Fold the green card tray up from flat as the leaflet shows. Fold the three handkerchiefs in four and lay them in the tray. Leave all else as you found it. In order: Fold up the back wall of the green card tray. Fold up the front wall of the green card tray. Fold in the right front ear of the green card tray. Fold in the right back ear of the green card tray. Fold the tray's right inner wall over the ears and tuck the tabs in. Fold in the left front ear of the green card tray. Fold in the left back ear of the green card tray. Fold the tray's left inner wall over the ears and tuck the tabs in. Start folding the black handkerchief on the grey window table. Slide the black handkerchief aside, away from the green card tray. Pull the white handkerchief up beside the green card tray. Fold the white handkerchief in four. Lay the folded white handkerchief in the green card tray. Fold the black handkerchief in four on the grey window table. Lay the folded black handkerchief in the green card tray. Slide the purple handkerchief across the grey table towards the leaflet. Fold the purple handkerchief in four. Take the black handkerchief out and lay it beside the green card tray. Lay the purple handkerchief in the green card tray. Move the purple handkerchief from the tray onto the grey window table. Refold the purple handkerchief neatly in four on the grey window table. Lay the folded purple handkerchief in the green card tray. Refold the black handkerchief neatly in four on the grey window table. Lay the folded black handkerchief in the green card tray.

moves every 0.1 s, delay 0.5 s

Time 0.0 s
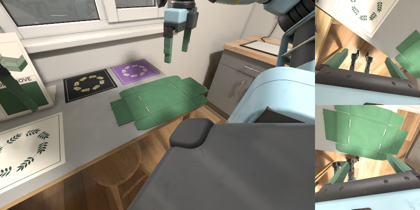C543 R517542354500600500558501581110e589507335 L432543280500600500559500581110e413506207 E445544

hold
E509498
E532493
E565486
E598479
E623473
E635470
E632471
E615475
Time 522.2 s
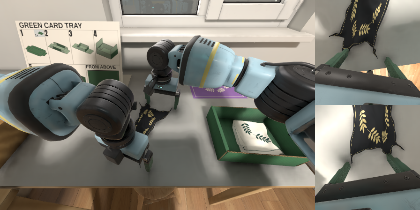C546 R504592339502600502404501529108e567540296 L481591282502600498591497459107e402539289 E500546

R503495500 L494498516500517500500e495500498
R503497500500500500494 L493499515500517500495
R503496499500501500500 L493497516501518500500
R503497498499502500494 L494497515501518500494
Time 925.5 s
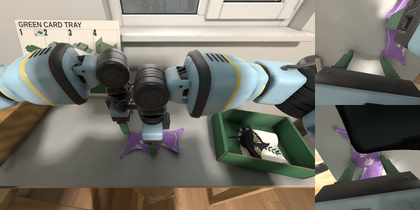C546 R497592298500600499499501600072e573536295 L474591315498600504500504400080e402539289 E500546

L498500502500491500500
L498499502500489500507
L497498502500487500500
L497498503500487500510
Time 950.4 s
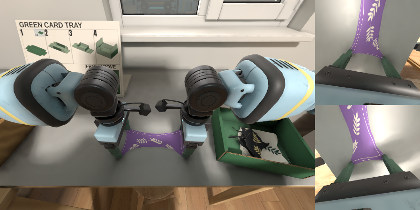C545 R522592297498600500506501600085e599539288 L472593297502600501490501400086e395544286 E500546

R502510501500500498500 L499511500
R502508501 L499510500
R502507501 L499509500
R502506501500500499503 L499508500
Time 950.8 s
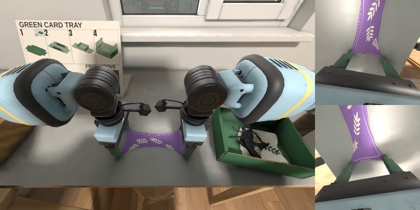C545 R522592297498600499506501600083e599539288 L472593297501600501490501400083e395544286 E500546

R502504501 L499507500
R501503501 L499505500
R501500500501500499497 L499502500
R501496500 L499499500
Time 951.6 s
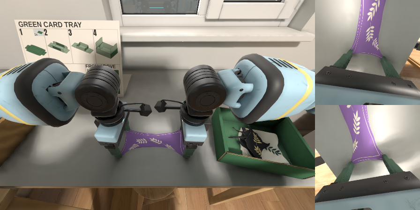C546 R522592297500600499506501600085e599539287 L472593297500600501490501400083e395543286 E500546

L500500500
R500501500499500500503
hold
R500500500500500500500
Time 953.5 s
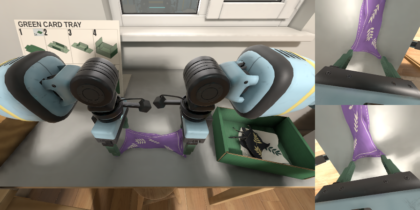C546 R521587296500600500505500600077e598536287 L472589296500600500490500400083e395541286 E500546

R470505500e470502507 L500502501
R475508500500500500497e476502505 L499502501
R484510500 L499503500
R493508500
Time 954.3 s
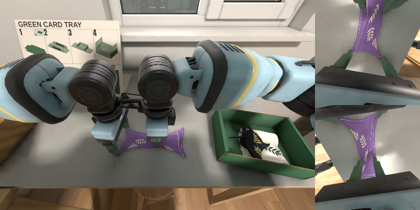C546 R498587297499600499501501600030e577535294 L472590297502600501488501401083e395542285 E500546

R500506499 L500505500501501500496
R500511499 L500509500
R500508499 L500507500
hold
R501500500500500500497
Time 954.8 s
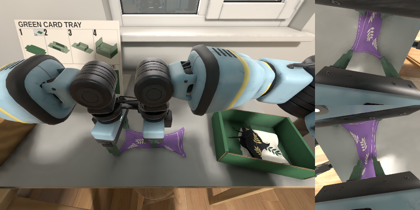C546 R497588297499600499501501600030e575536294 L472590297502600501488501401083e394543285 E500546

hold
R500501500500500500490
hold
R500500500500499500510
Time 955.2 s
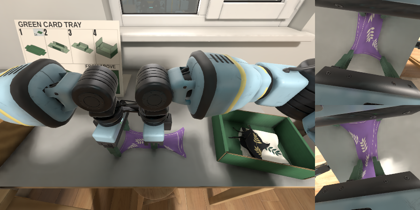C546 R497591296499600499501501600030e575537294 L472593297502600501487502401079e394544285 E500546

hold
L500501500500500500500
hold
R500502500 L500503500
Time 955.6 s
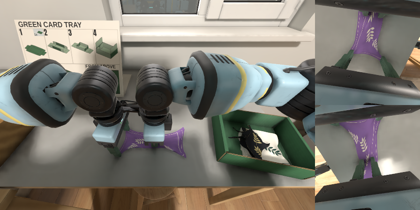C546 R497591296499600499501501600020e575538294 L472593297502600501487501401079e394544285 E500546

R500504500 L500506500
R500506500 L500509500
R500508500 L500511500
R500511500 L500513500
R500513500 L500514500
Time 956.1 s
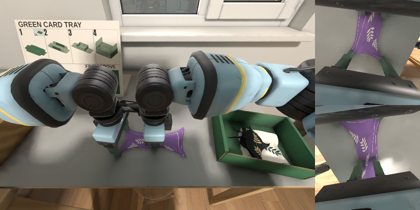C546 R497591296499600499500501600030e575538294 L472593297502600501487501401079e394544285 E500546

R500514500
R500515500 L500515500
hold
hold
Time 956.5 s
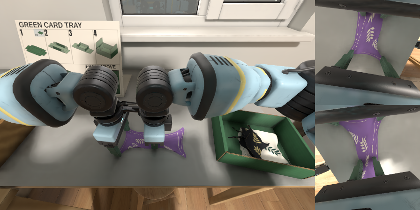C545 R497592297499600500500500600030e575538295 L472593297502600501487501401079e394544286 E500546

hold
L500515500499500500500
L500515500498500500500
L500515500498500500500
R500516500
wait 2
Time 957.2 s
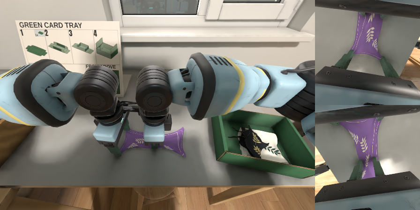C545 R497592297499600500500500600030e575539295 L472593298502600501487501401079e394545286 E500546

hold
R500515500499501500503
R500516501 L498516500
R501516501500500500508 L497515500498499501503
L496515500498498501503
R502516500499500500508 L495516500
L494516500498498501500
R502516500500500499508 L492516500498498502500
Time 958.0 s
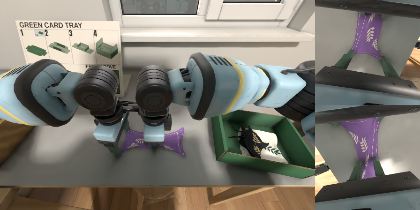C545 R497592297499600499500501600031e575539295 L472593298502600500487501401079e394545286 E500546

R503516500 L491516500498498502500
R503516500499500499504 L491516500
L492516500498498503503
L492516500
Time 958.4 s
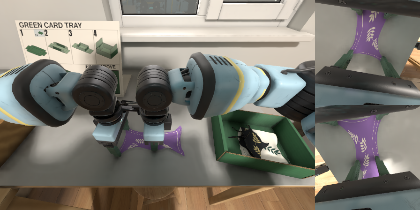C545 R497592298498600499501501600045e575539295 L471593298503600500488501401081e394545286 E500546

hold
hold
hold
hold
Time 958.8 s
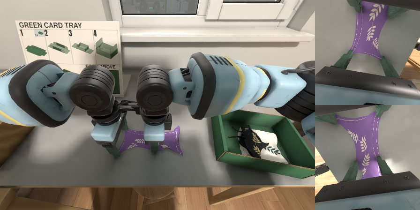C545 R497592298498600499500501600054e575539295 L470593298503600500490501400082e392545285 E500546

R503517500 L492516500
L490518501
R503518500500500498504 L489518501
R504519500 L490519501
R504519499499500498505 L490519501
L490519501
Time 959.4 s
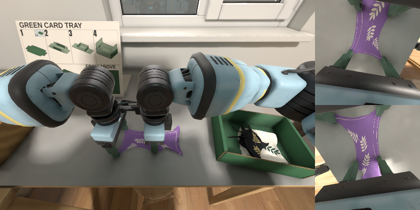C545 R497592298498600499500501600054e575539295 L470593298503600500491501400084e392545285 E500546

R504520500500500498506 L489519501498498503503
L489519501
R505520499500499498506 L489519501498498504500
L489519501
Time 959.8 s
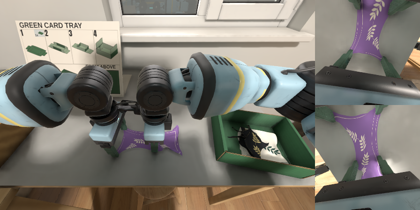C545 R497592298498600499501501600060e575539295 L469593298503600500491501400084e392545285 E500546

R505519499499500498504 L489520501
L489519501
R505520500500499497500
L489519501
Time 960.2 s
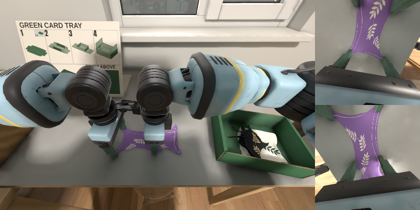C545 R497592298498600499501501600064e575539295 L469593298504600500491501400086e391545284 E500546

hold
hold
hold
hold
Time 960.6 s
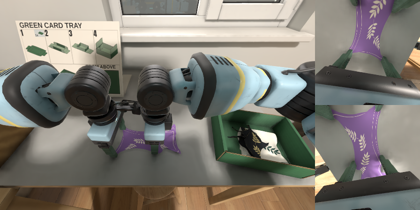C545 R497592298498600499501501600070e575539295 L468593298503600500491501400086e390545284 E500546

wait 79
R506519500 L491519501497498506500
R506519500500500498497 L492519501496497507497
R505518500 L494518501
R504517500 L495517501
R504515501 L496516500
R504514501 L497514500
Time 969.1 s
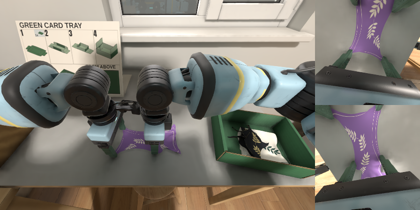C545 R497592298499600499501501600070e575539295 L468593298503600500491500400086e390545284 E500546

R504512501 L498513500
R503510501 L498512500495499503503
R503509501 L498511500495499502503
R503508501 L498510500
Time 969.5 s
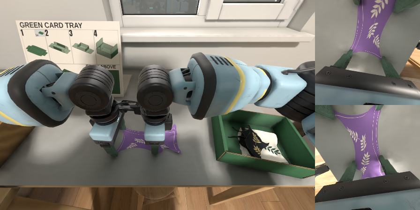C545 R498592298499600499501501600067e575539295 L469593298500600501492501400083e392545285 E500546

R503506501 L498509501
R503504501500499499503 L498507501
R503501501500499499503 L498504501
R502498500500500499500 L498501501
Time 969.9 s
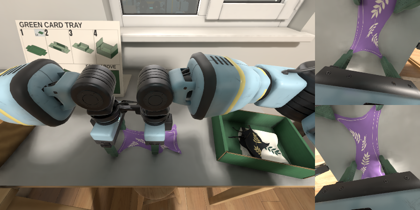C545 R498592297499600499501501600067e575539295 L469593298499600500492500400085e393544285 E500546

R501492500 L499495500498499501497
R500487500 L499490499
R500491500 L500491499
hold
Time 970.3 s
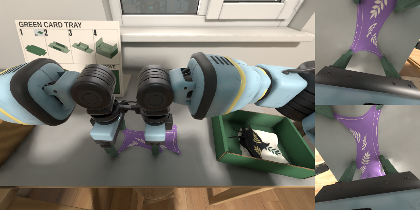C546 R498592297500600499500501600070e575539295 L469592297499600499493499400085e393544285 E500546

hold
hold
L500501500500501500503
R500500500
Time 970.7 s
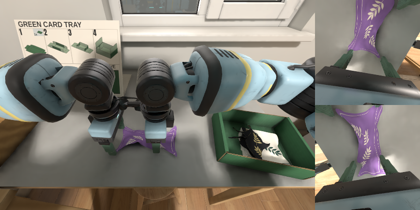C546 R499588297500600499500501600070e576537294 L468590297498600497494497400082e394543285 E500546

hold
hold
L500500500
R500499500500500500496 L501499500500500500496
R503491500 L505493500500503500500
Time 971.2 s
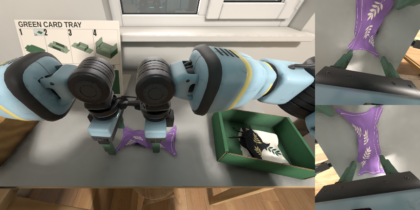C546 R499588297500600499500501600070e576536294 L468589297498600497493497400082e394543285 E500546

R507481501500500500491 L509487499500508500492
R515476502 L511485499500513500500
R523476502500500501494 L512485498501516500494
R528477503500500503500e530489491 L513488499501517500500
R530480503500500504495e534492489 L514490500501518500494
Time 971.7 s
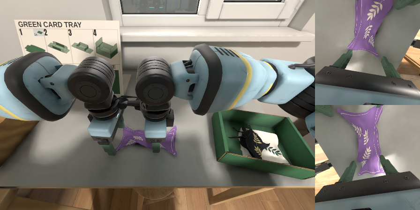C546 R499588297500600499500501600069e576536294 L468589297498600497493497400082e394543285 E500546

R532482503500500504500e536497487 L516493500500518500500e516493507
R533485503500500504495e536498485 L517496500500518500494
R534485504500500505500 L518497500500518500500
R534486504500500505495 L517498500500517500494
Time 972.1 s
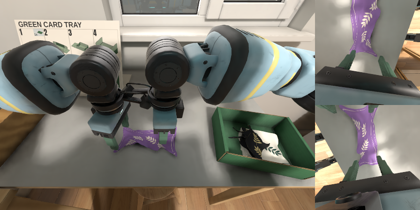C546 R505578297500600500500500600054e582532293 L473583297497600498476497403068e398540287 E500546

R535487504500500505500 L517498501500518500500
R535488504499500505497 L518498501500518500494
R535490505499500505500 L518499500500518499500e517492504
R535491506500500505496 L518499500500518499495e516486503
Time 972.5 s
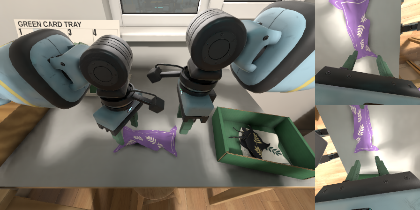C546 R519570299493600500500500600044e597529287 L480579296497600500450498413056e405537290 E500546

R536492506500500505500e528504475 L519500500500517500500e517489503
R535493506500500505500e524503475 L520501501500517500496e520497504
R529494505500500504500 L520503501500518500500e520501504
R520496503500500503500 L520505501500518500497e520504504
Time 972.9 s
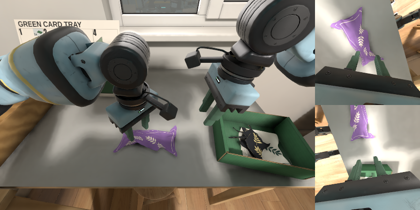C546 R532565300486599500500500600036e613531278 L486578296496600500431498427044e413537293 E500546

R510498502 L521506501500518500500e520502503
L522506501500518500496
L522507501500518499500
L521507501500517499500
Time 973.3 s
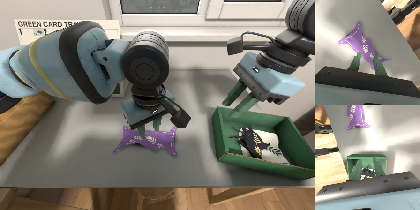C546 R549560303477597500500500600032e625533267 L496578296497600501413498451035e420533294 E500546

R500500500 L518505501500514500500
L513503501500510500500
hold
hold
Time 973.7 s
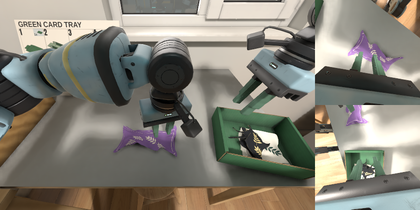C546 R554559304474597500500500600032e628534263 L504580297497600502404497473028e429534296 E500546

L500500500
hold
L500502500500501500496
L499510499499501499500
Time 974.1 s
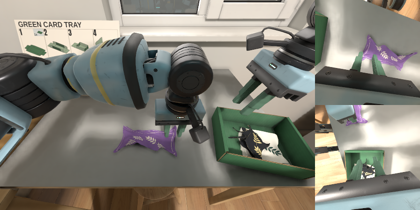C546 R554559304474597500500500600032e628534263 L512583297497600502400497496028e437536296 E500546

L498518498499501498500
L497522498499501498500
L498521499
L499513500
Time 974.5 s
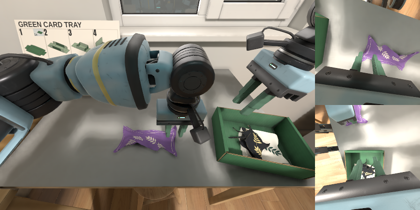C546 R554559304474597500500500600032e628534263 L513583297498600502400498499028e437536296 E500546

L500504500
hold
hold
L500501500
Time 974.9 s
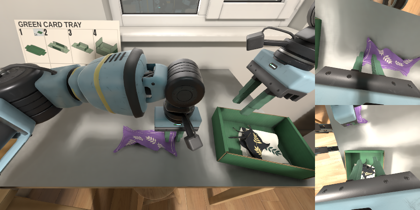C546 R554559304474597500500500600032e628534263 L512589296500600501400500500024e435540296 E500546

L500502500
L500504500
hold
L500505500
hold
L500504500500500500497
L500504500500500500497
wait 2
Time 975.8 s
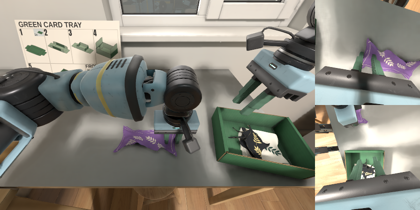C546 R554559304474597500500500600032e628534263 L512593296500600501400500501024e435542297 E500546

L500504500500500499496
hold
L501504500499500500497
hold
L501504499500500500497
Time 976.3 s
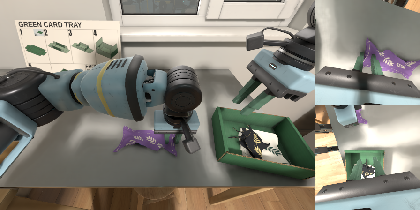C546 R554559304474597500500500600032e628534263 L512593296500600501400500500021e435542297 E500546

hold
L500504500500500499497
hold
L500504500500500500497
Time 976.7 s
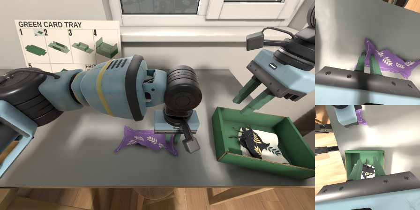C546 R554559304474597500500500600032e628534263 L512593296500600500400500500015e435542297 E500546

hold
L501504500500500500504
hold
L500504500500500500495
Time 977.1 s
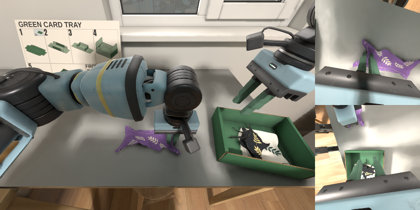C546 R554559304474597500500500600032e628534263 L512593296500600501400500500008e435542297 E500546

hold
hold
hold
hold
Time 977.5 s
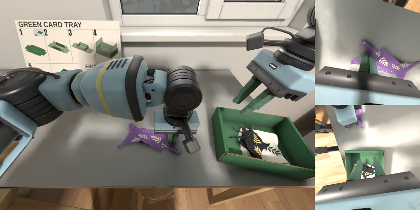C546 R554559304474597500500500600032e628534263 L512593296500600501400500500002e435542297 E500546

hold
L500505500
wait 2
L499500500
L498495500499500499500
L496487501500500498500
L493481502500500498500
L491480502500500497500
L489481502500500496500
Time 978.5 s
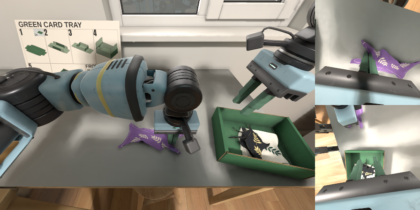C546 R554559304474597500500500600032e628534263 L512593296500600501400500501002e435542297 E500546

L487483502500501495500
L485485503500501494500
L484487503500502493500
L484489503500502494500
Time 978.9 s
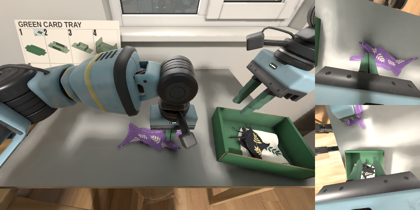C546 R554559304474597500500500600032e628534263 L510587297502600501400502500002e432541296 E500546

L487492502500502495500
L490494502500501496500
L495497501
hold
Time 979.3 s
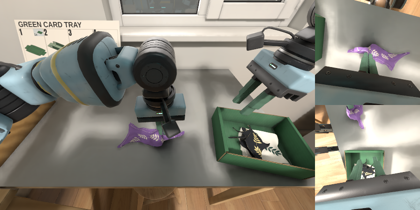C546 R554559304474597500500500600032e628534263 L504580298509600501400509501002e423539295 E500546

L500500500
hold
hold
L503501500500500501500
